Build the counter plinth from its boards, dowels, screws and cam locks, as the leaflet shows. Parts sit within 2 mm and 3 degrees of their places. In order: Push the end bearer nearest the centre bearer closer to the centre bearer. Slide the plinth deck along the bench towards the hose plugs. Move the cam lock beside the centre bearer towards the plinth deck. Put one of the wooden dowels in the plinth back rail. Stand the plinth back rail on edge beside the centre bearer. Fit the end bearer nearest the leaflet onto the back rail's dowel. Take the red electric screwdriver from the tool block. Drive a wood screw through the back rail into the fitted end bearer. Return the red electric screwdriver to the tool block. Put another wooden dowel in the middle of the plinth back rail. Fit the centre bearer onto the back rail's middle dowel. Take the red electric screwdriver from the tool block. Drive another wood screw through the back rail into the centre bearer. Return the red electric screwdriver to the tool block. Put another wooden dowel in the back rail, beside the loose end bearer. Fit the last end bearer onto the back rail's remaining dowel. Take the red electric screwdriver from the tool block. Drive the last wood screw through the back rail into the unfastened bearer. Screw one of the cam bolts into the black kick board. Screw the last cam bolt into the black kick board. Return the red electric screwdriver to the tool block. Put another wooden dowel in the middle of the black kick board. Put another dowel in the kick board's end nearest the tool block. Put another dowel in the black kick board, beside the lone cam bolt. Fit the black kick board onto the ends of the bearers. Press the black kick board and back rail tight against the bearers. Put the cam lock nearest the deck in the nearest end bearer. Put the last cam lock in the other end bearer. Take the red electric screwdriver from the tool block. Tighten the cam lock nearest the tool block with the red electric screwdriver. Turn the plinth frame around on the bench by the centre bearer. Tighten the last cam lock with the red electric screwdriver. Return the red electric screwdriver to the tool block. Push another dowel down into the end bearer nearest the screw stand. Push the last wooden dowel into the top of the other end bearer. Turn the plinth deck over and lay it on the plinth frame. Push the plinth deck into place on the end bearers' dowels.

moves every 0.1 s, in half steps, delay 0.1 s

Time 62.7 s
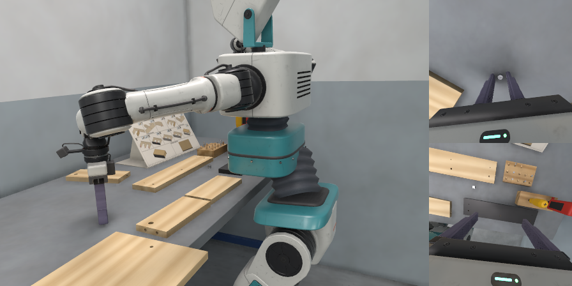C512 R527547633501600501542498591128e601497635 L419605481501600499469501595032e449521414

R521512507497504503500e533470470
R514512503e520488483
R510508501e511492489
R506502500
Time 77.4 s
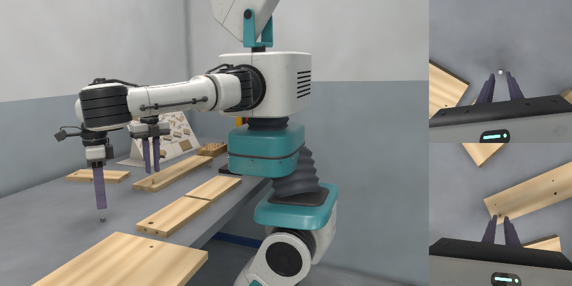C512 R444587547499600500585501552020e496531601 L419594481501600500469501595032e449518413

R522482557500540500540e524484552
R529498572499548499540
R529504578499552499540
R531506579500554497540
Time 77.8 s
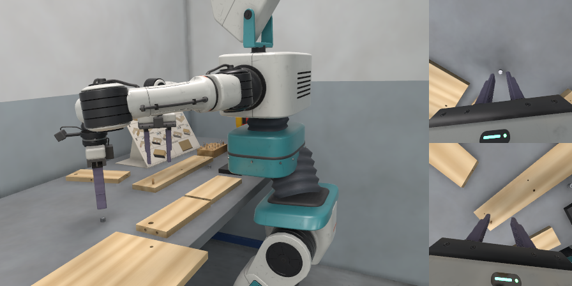C512 R449585559499600499597501525070e500530610 L419594481501600500469501595032e449518413

R532508581501556499540
R532508581501556499524
R531508582500554500500
R531506579500554500500
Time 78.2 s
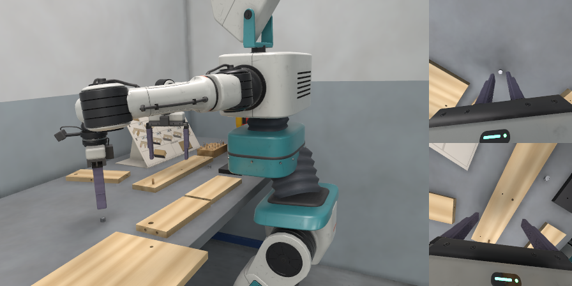C512 R455587577499600500598501483124e511532623 L419594481501600500469501595032e449518413

R528506574500550497500
R517504545500530497500
R507502516
hold
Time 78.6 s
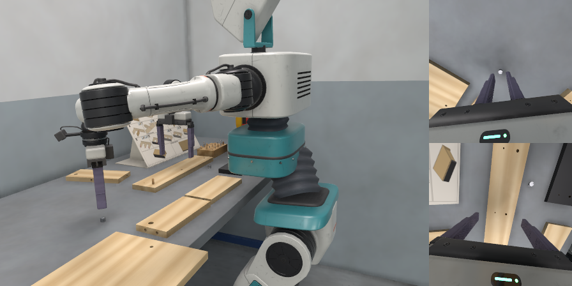C512 R460588590500600499589500455124e522533631 L419594481501600500469501595032e449518413

hold
hold
hold
R499530499
R499560499
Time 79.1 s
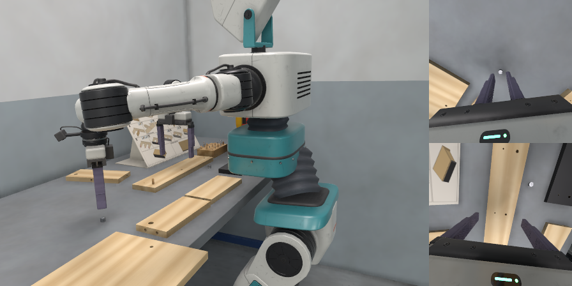C512 R460588590500600500589500455124e522533631 L419594481501600500469501595032e449518413

R500564500
R499554501
R499544501
R501536499
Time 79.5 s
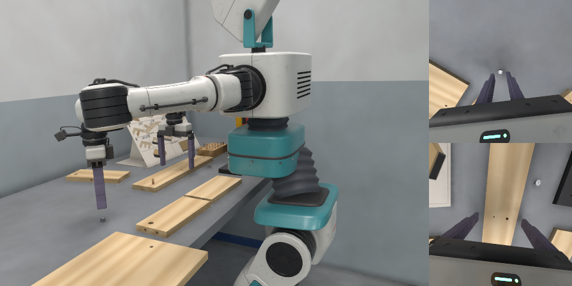C512 R460601590500600500590499455124e523539630 L419594481501600500469501595032e449518413

R500520500
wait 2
R500498500500500500460
R500498500500500500460
R500500500500500500460
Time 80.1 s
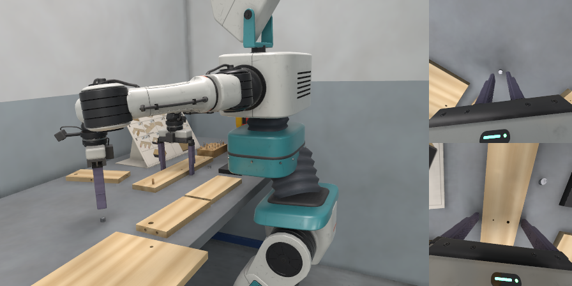C512 R460605590500600500590500455124e523540630 L419594481501600500469501595032e449518413

hold
R500500500500500500460
R500500500501500501490
R500500500501500501490
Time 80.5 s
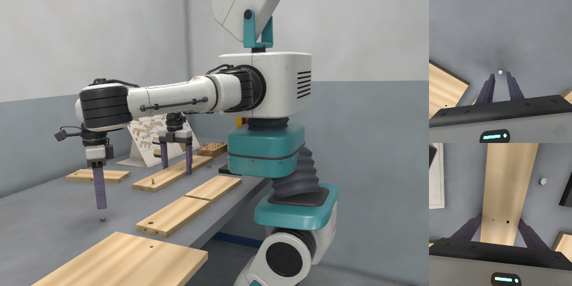C512 R460605590500600500590500456100e523540630 L419594481501600500469501595032e449518413

R500500500500500500490
hold
hold
hold
hold
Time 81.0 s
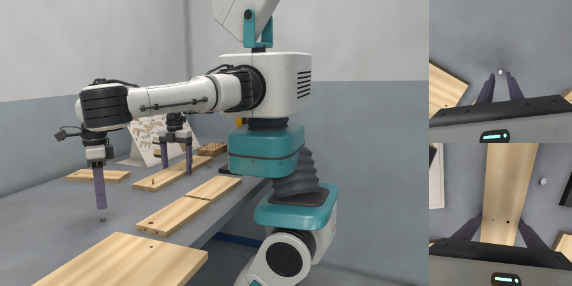C512 R460605590500600500590500455100e523540630 L419594481501600500469501595032e449518413

R500472500 L514478534511510500510
R500446500 L528454571520518500500
R500432497499498504500 L535444584523522500500
R503438494497492506500 L536446582523522497500e487486516
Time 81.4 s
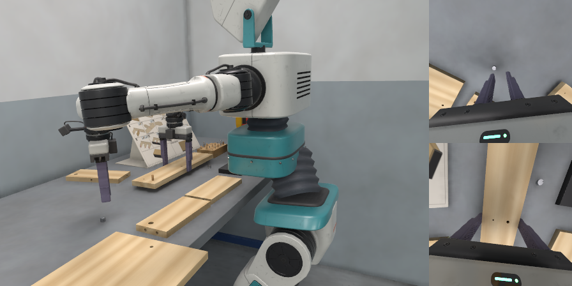C512 R460598590500600500590500456100e523536631 L423588491501600509477491597032e448517415

R501450490497482511500 L535446581524522496500e486486520
R501462487497472514500 L535446581525522497500e487490518
R504470487496468516500 L536448579524522499500e487492521
R503470486494470517500 L535446581524520499500
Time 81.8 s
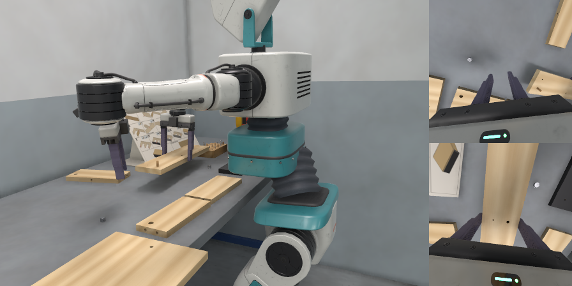C512 R461589588493600497594506468100e526534634 L429577506505597524492477597042e446515418

R503472486494470517500 L536444582524520496500
R504470484494470517500 L535444581524522496500
R504470484494470517500 L535446581524522499500
R506470483494470517500 L536446579524522499500
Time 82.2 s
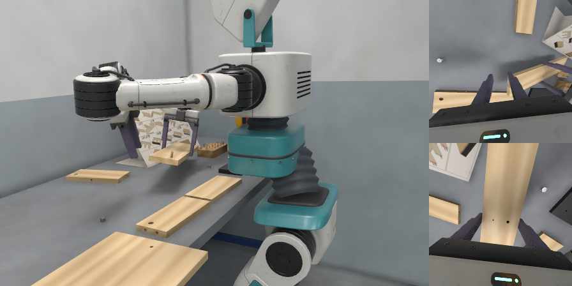C512 R461583585481598489598518491100e532533637 L437565525512591539506460591042e442514425

R506468483494470517500 L538444578523522497500
R504468484494470517500 L538444578523520497500e483494542
R504468484494470517500 L536444579525520497500e484492547
R506470483494470517500 L536444579525522497500
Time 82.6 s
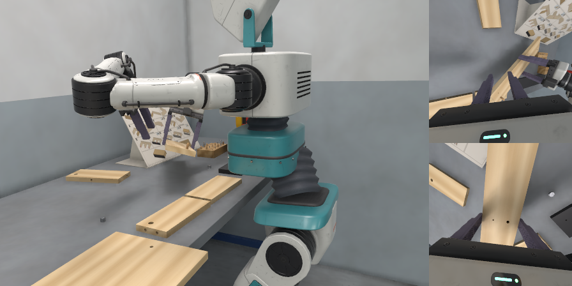C512 R462577581472594479594531513100e539532640 L445553542520583552520445581042e438513434

R507470482494472517500 L536444577524522499500
R506470483494472517500 L535448572521520499500
R506468483494470517500 L522466545516512499500
R509468483494470517500
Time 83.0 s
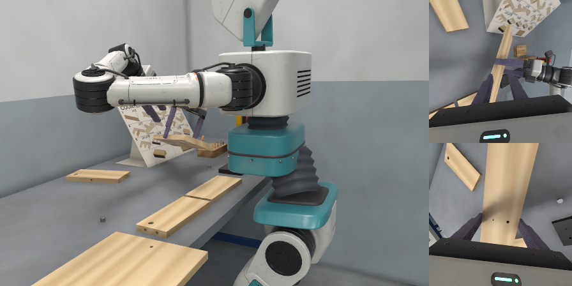C512 R464571577466588468584544533100e545531642 L453541559531573561531432566042e434513446

R510468482493470518500
R509468483493470518500
R509468483494470517500 L500500500
R507468484494470517500
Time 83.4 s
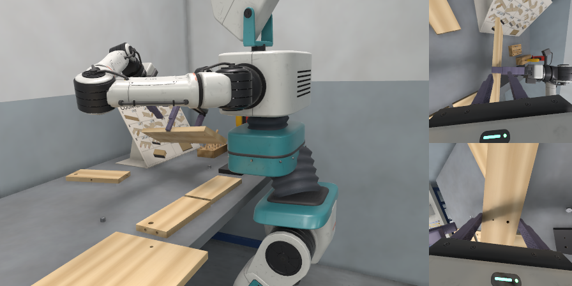C512 R466564573464582455567556549100e550532643 L454539561532571563532430563042e434513447

R509468483494470517500
R509470483494470517500
R509468483494470517500
R510470484494472517500
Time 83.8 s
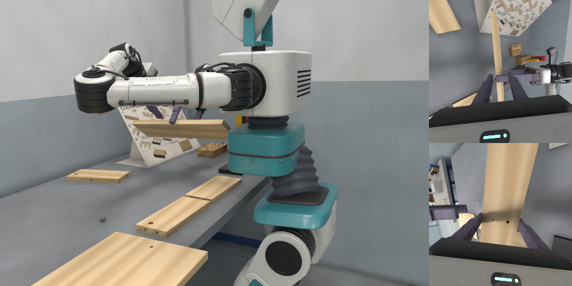C512 R467558570466575443546566560100e552532643 L454539561532571563532430563042e434513447

R506480492496484510500
hold
hold
hold
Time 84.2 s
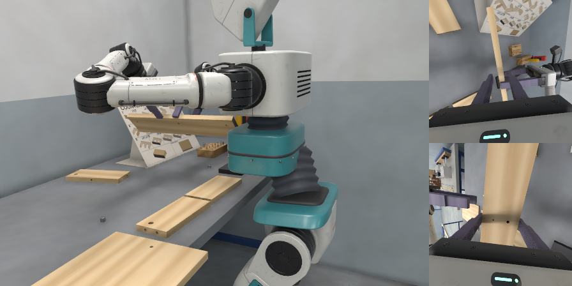C512 R469554568469571437532571563100e552533643 L454539561532571563532430563042e434513447

R501498499
hold
R500498500499498501500 L504510510
L511530528499500499500
L518546541
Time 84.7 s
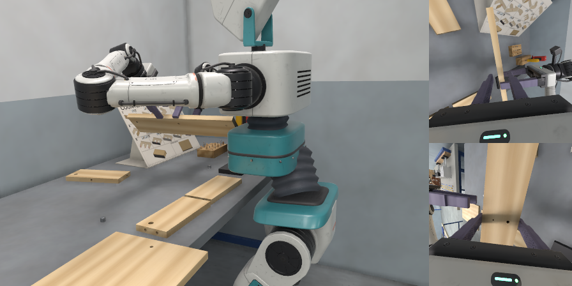C512 R469554567469570436532571563100e552533643 L454541563532571563532430563042e434514449

L522550545
L524550544
L524550544e498514541
L520538534e498508527
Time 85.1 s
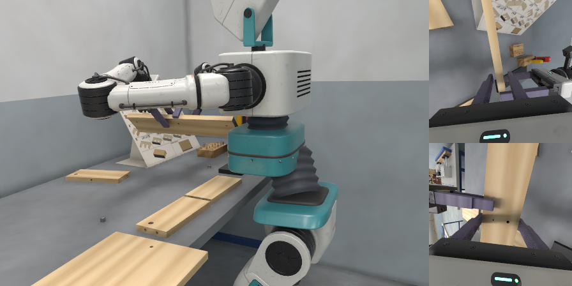C512 R469554568469570436532571563100e552533643 L458551571533571562532430564042e433518456

L510516516
L501502501
hold
L500500500500500500460
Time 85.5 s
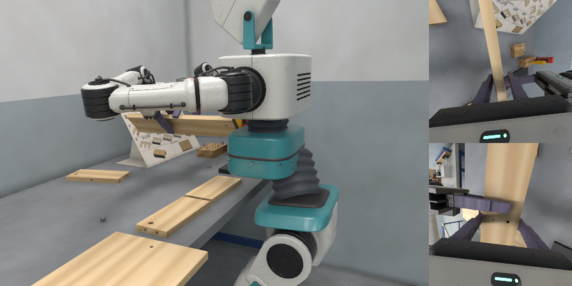C512 R469554568469570436532571563100e551535643 L461556576532571562532430564042e433519460

L500500500500500500460
L500500500500500500460
hold
L500500500500500500461
hold
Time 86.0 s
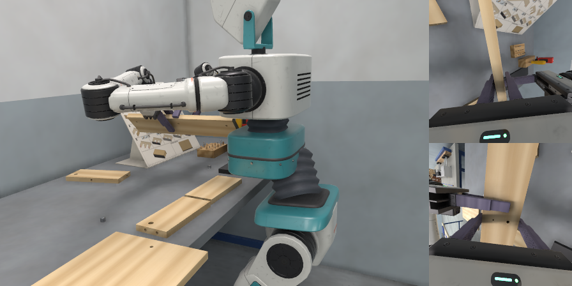C512 R469554568469570436532571563100e551535643 L461556576532571562532430564017e433519460

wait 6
R501500499500500500526
hold
hold
L500498500
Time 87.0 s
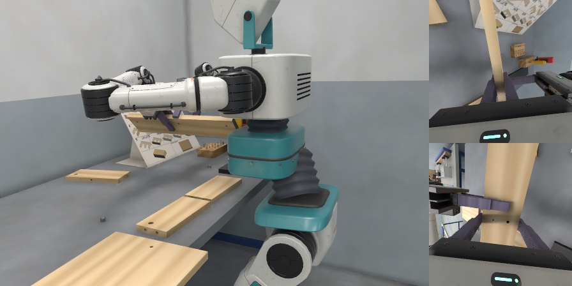C512 R469554568468570436532571563100e551535643 L461556576532571562532430564018e433519460

hold
hold
R503496506
R507486513
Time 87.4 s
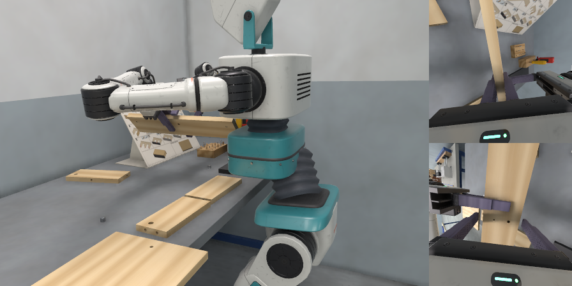C512 R469553568469570436532571563126e552534643 L461556576532571562532430564018e433519460

R511476523
R514468528
R517462534
R520458537
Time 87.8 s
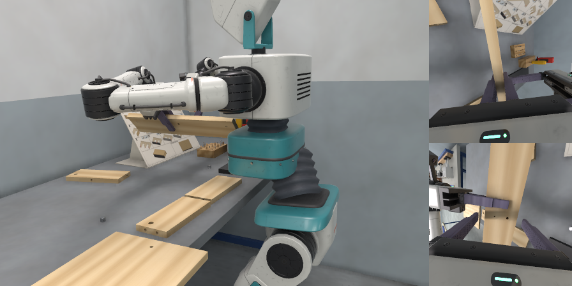C512 R471548573469570436532571563126e554532644 L461556576532571562532430564018e433519460

R515466530
R507484513
hold
hold
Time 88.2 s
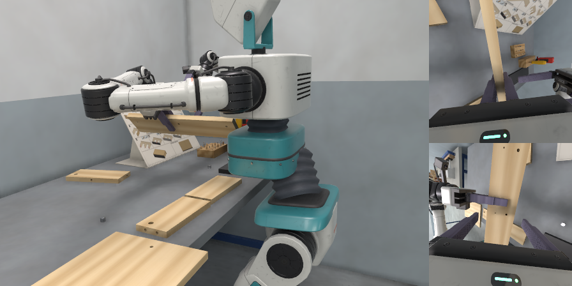C512 R474542578469570436532571563126e557529645 L461556576532571562532430564018e433519460

R500500500
L499496496499498499500
L482498476493486496500
L462500456484474493500
L455500446482470493500
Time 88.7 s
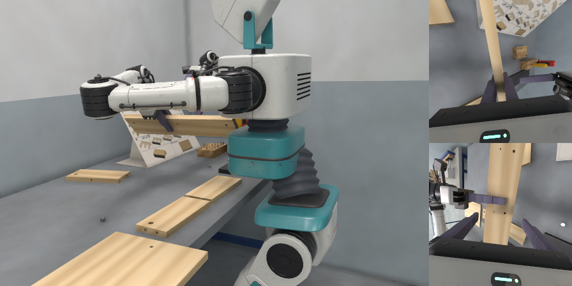C512 R474542578469570436532571563126e557529645 L457556571527574561523433571018e433517455

L455500446482470493500
L456500447483468494500
L455500446482468493500
L456500445482470493500
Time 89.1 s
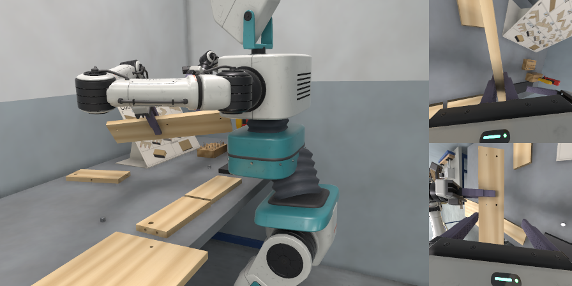C512 R474542578469570436532571563126e557529645 L447557559516581556502443582018e434512447

L458502446482470493500
L458504452483468494500e507478476
L458504457483468494500
L459508464482470493500
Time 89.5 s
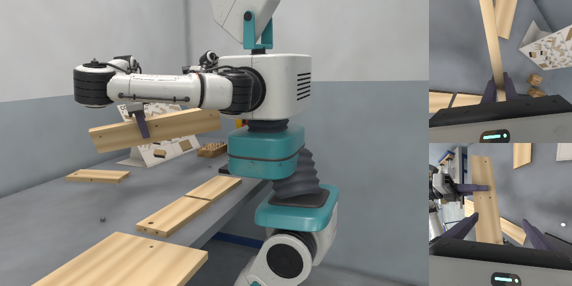C512 R474542578469570436532571563126e557530645 L437558548506588547478455587018e436508442

L459514473483470491500
L462518481484468493500
L462522490483468494500
L463526500483470494500
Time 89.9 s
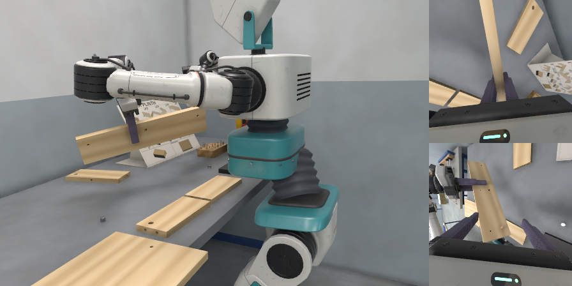C512 R474542578469570436532571563126e557530645 L428563544501593536455468584018e435506445

L466530508483470494500
L467536515483470494500
L467540524484470493500
L469540528484470493500
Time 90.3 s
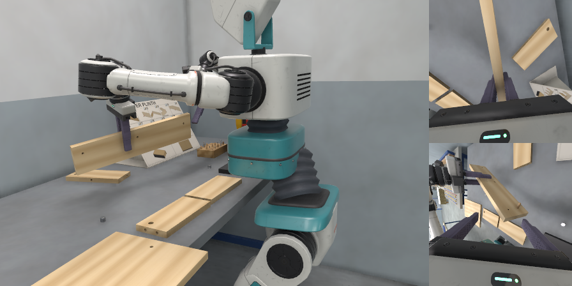C512 R474542578469570436532571563126e557530645 L421570546498597524437480575018e434506454

L467540530483468494500
L469540531484468496500
L469540531486470494500
L469540531486470494500
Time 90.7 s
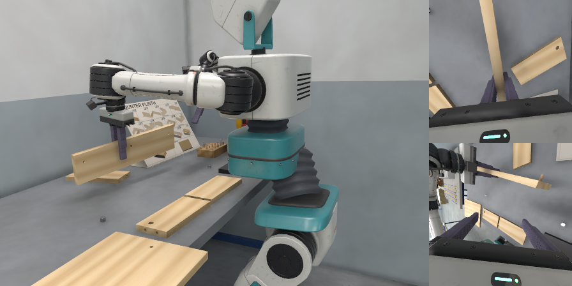C512 R474542578469571436532571563126e557530645 L414580553498600510420493559018e434508471

L472538528486472494500
L483522517492484497500
hold
L499494499501500501500
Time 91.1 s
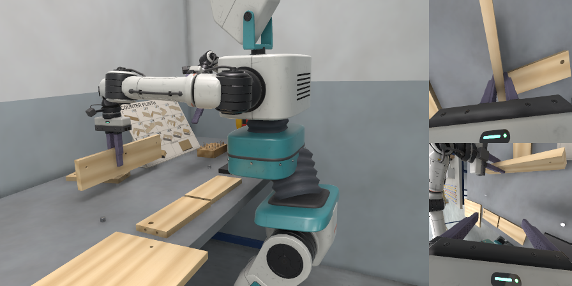C512 R474542578469570436532571563126e557530645 L409587558501600500411501545018e438513488

L500494500
hold
B499500500
B495500500
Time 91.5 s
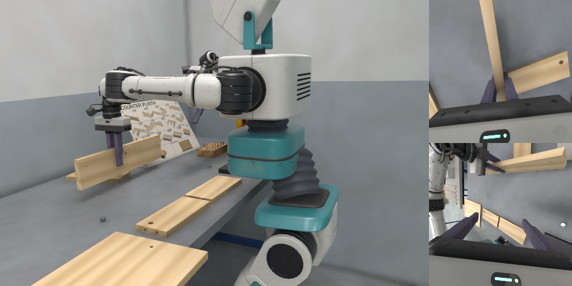C512 R474542578469570436532571563126e557530645 L409586557501600500411501545018e438513488

B487500500
B478500500
B469500500
B461500501
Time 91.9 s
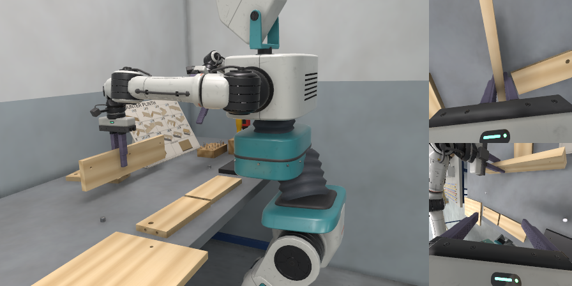C512 R481543574469570436532571563126e565530641 L417587554501600500411501545018e446513484

B453500501
B447500500
B442500500
B438500501
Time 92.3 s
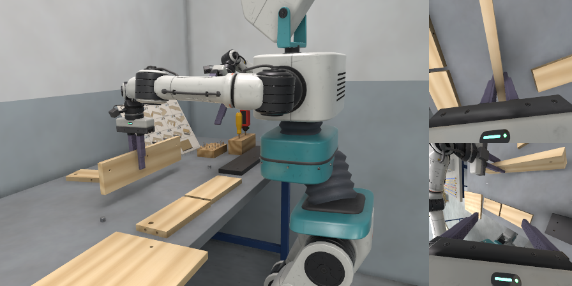C512 R499542565469570436532571563126e579530634 L435587545501600500411501545018e461513477

B434500501
B432500501
B432500501
B433500501
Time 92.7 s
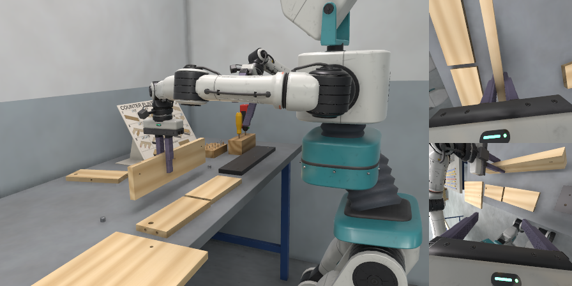C512 R525542552469570436531571563126e605530621 L461586531501600500411500545018e486513464

B434500500
B437500500
B441500501
B447500501
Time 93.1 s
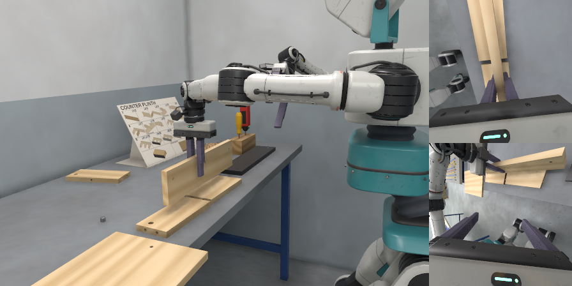C512 R554542537469570436531571563126e636530605 L490586517500600500411500545018e518513448

B453500500
B461500500
B468500500
B477500500
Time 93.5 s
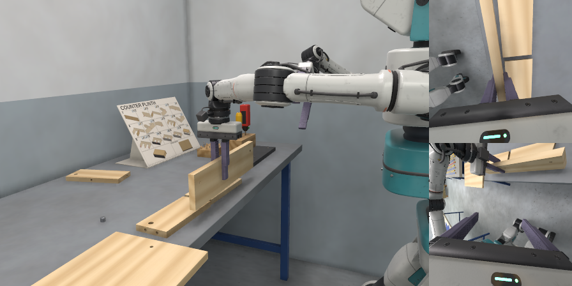C512 R569542530469570436531571563126e650530599 L504586509500600500410500545018e532513441

B486500500
B494500501
hold
hold
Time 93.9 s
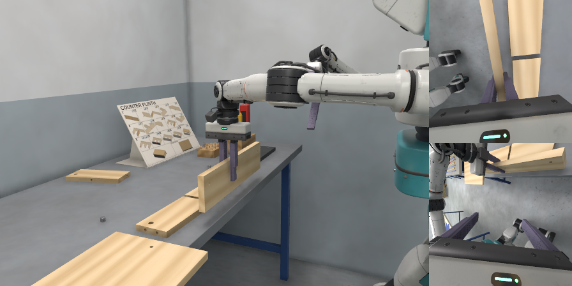C512 R573542528469570436531571563126e656530596 L509586507500600500410500544018e538513438

hold
hold
hold
L500522503500500500500
L501542504
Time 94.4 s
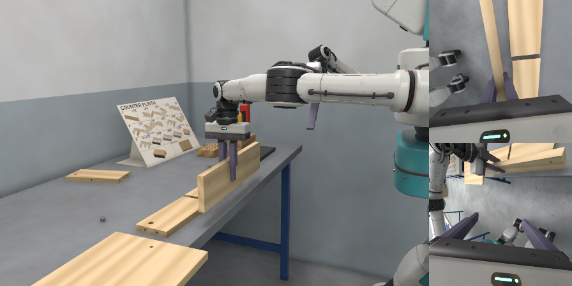C512 R573542528469570436531571563126e656530596 L509587507500600500410500544018e538514439

L503544506
L500532506501500501500
L500522503
L501516501503500500518
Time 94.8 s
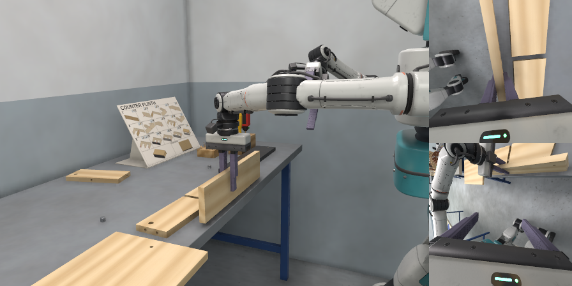C512 R573542528469570436531571563126e656530596 L509596508500600499410500544018e539518440

hold
hold
hold
hold
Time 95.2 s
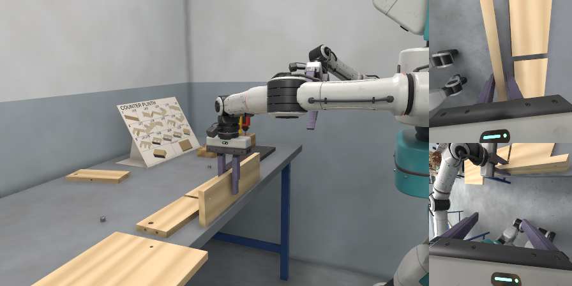C512 R573542528469570436531571563126e656530596 L509597508500600500410500544036e539519440

hold
hold
L499470499
L499438499
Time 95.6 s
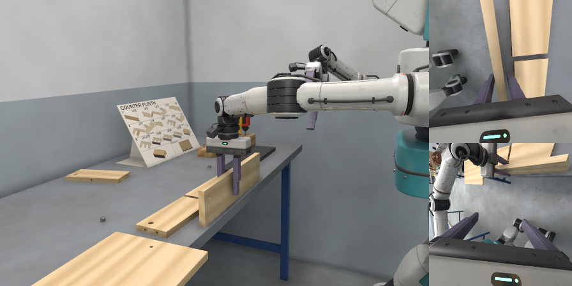C512 R573542528469570436531571563126e656530596 L509597508500600500410500544036e539519440

L500422500
L503424497
L507428484499504499500
L511434466499508499500
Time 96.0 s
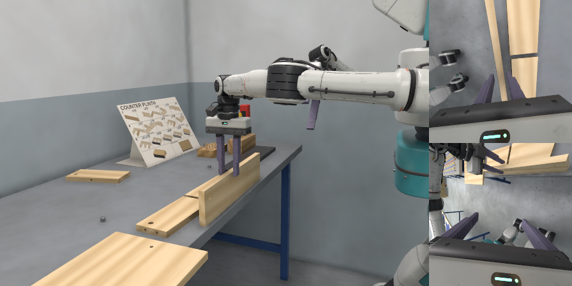C512 R573542528469570436531571563126e656530596 L510579506500600500411500545036e538509437

L519446439500512500500
L529458418500516500500
L534464410499518499500
L534466410499518499500
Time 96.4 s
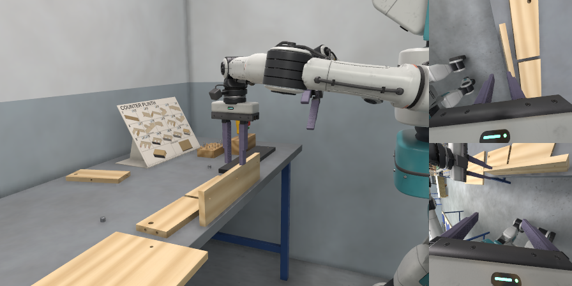C512 R573542528469570436531571563126e656530596 L514569493499600500416499554036e535504423

L531468410499518499500
L533468408499518499500
L533466408499518499500
L533466408497520497500e520486412
